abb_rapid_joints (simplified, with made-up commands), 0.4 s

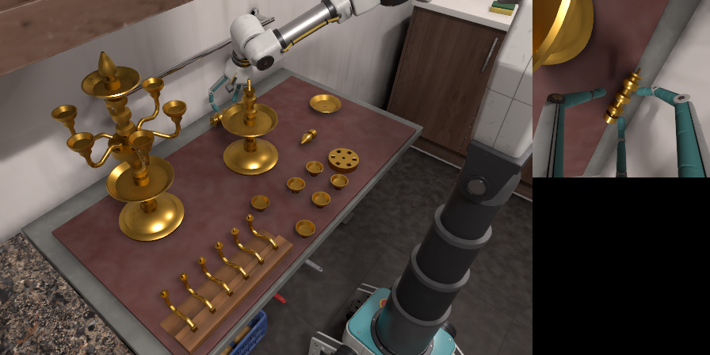R joints 79 4 -112 64 68 -57 74, 734 49 64, 34 -1 -94, 94 -2 34, 68, tips 0 -40 199, 35 20 199, -35 21 199. Torso joints 540. Base. Camera -80 708 791, 50 -50 -70, -71 -71 1
MoveAbsJ [78.7,3.7,-112.5,63.9,68.2,-57.3,74.2], v10, fine, tool0;
g_MoveTo 67.8;
Set_thumb [0.0,-40.2,199.4];
Set_index [35.3,19.7,199.3];
Set_middle [-34.6,20.6,199.1];
Set_torso [540.3];
Set_base [0.0,0.0,0.0];

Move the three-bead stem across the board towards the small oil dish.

MoveAbsJ [77.3,2.0,-112.4,59.4,69.1,-56.1,71.6], v50, fine, tool0;
g_MoveTo 68.2;
Set_thumb [0.0,-40.4,199.5];
Set_index [35.6,19.3,199.3];
Set_middle [-34.6,21.0,199.2];
Set_base [0.0,0.1,0.0];
